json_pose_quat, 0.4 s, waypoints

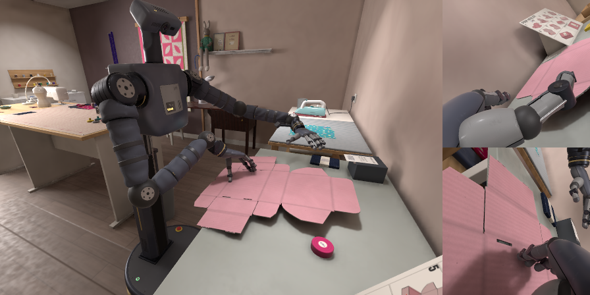R 406 53 875, 43 -15 -89, 54 83 12, 96, tips 12 -14 122, 20 106 124, 4 106 125, -13 107 122, -28 104 102. L 665 277 932, 29 -44 -85, -47 71 -53, 64, tips 105 -49 68, 23 -124 115, 4 -132 118, -15 -127 112, -33 -115 95. Base. Camera 637 -701 1316, -37 85 -37, 92 39 -1
{"right": {"position": [0.406, 0.053, 0.875], "rotation": [0.231, 0.291, 0.928, -0.007], "gripper": 0.096, "thumb": [0.012, -0.014, 0.122], "index": [0.020, 0.106, 0.124], "middle": [0.004, 0.106, 0.125], "ring": [-0.013, 0.107, 0.122], "little": [-0.028, 0.104, 0.102]}, "left": {"position": [0.665, 0.277, 0.932], "rotation": [0.080, -0.277, 0.920, -0.264], "gripper": 0.064, "thumb": [0.105, -0.049, 0.068], "index": [0.023, -0.124, 0.115], "middle": [0.004, -0.132, 0.118], "ring": [-0.015, -0.127, 0.112], "little": [-0.033, -0.115, 0.095]}, "base": [0.000, 0.000, 0.000]}

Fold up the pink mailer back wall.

{"right": {"position": [0.406, 0.050, 0.871], "rotation": [0.340, 0.288, 0.895, 0.029], "thumb": [0.017, -0.010, 0.124], "index": [0.021, 0.106, 0.124]}, "left": {"position": [0.667, 0.275, 0.925], "rotation": [0.079, -0.277, 0.921, -0.263], "gripper": 0.065, "index": [0.023, -0.127, 0.113], "middle": [0.004, -0.131, 0.118]}}
